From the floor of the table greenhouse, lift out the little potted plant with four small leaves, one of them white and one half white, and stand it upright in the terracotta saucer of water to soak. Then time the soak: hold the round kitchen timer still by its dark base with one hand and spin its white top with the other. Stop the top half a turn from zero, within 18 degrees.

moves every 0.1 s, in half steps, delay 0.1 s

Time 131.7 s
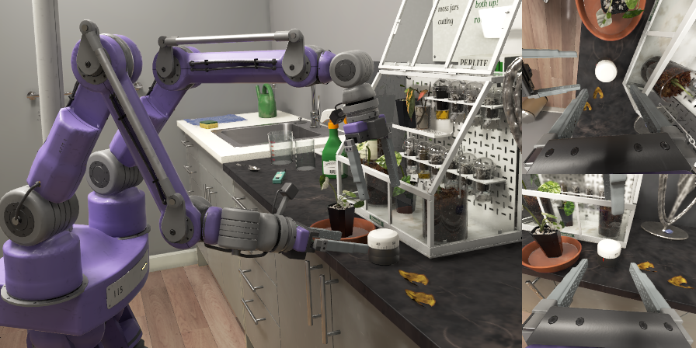C514 R541604516585531542544500410080e434510509 L556582525518598490580491560080e455517583

hold
hold
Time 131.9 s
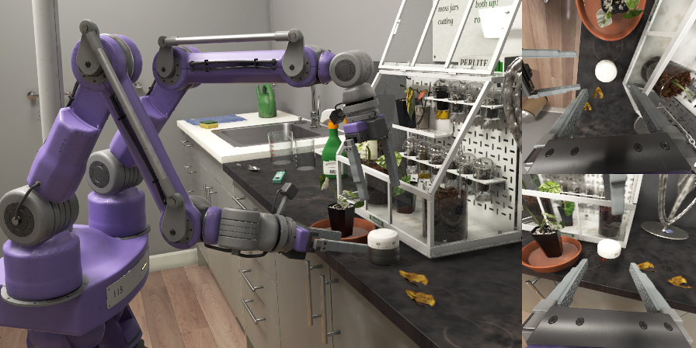C514 R540604516585531542544500410080e434510509 L556582525518598490580491560080e455517583

hold
hold
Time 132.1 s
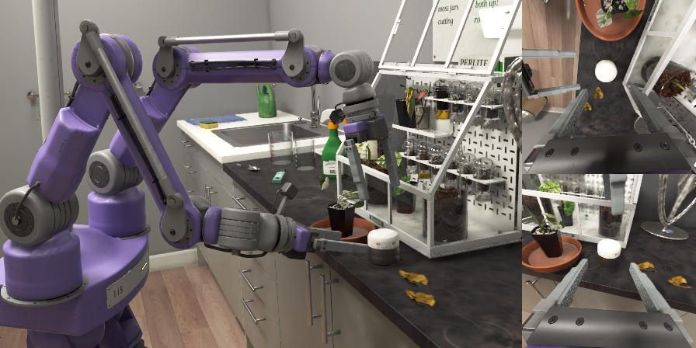C514 R541604516585531542544500410080e434510509 L556582525518598490580491560080e455517583

hold
hold
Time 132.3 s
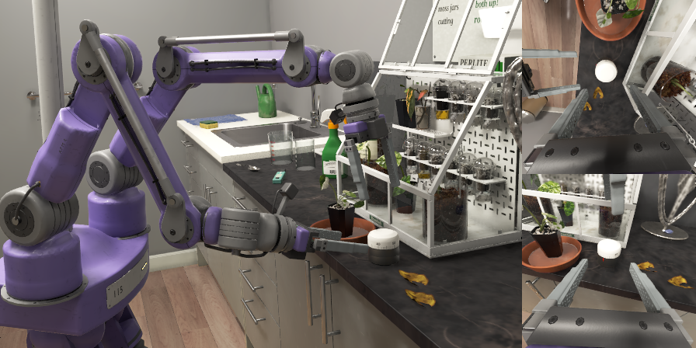C514 R541604516585531542544500410080e434510509 L556582525518598490580491560080e455517583

hold
hold
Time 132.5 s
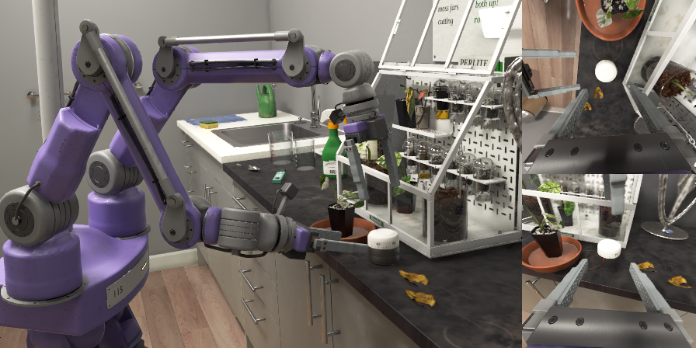C514 R541604516585531542544500410080e434510509 L556582525518598490580491560080e455517583

done
